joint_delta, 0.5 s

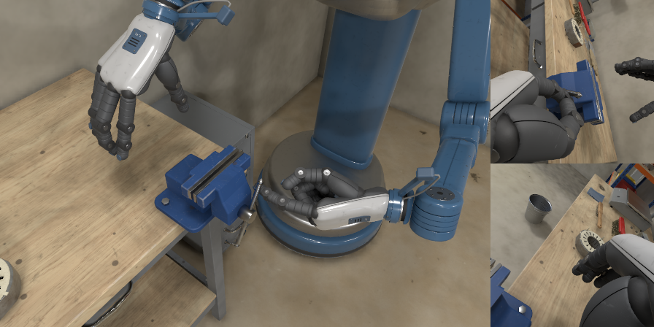R joints 54 11 -38 95 19 -101 39, 832 -39 187, 0 0 -100, 100 0 0, 136, tips 21 -15 175, 30 148 177, 6 149 178, -18 150 173, -40 147 146. L joints 11 20 6 94 97 -76 38, 676 192 103, -24 -97 9, -90 26 34, 0, tips 47 -110 134, 38 -154 173, 8 -57 91, -14 -54 83, -31 -53 77. Torso joints 443. Camera 1165 447 680, -54 -42 -73, -62 78 1

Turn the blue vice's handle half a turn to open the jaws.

R499500500499500501500500 L594485479377491488456500t500500500i506498499m500500500r500500500l500500500
